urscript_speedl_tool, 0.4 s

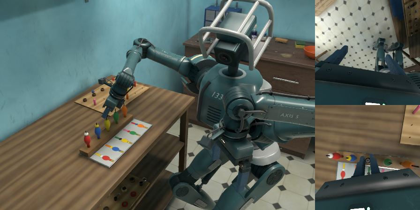R -244 698 1047, -49 87 11, 22 0 98, 16. L 175 541 536, 0 100 0, -33 0 94, 110. Base. Camera 822, -1 53 85, 100 2 0

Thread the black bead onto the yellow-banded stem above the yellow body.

speedl(in_tool([-0.015, 0.000, 0.028, 0.00, 0.00, 0.00]), a=5) # right
rq_move(254) # right
speedl(in_tool([0.000, 0.000, 0.000, 0.00, 0.00, 0.00]), a=5) # left
rq_move(0) # left
set_base([0.000, 0.000, 0.000])
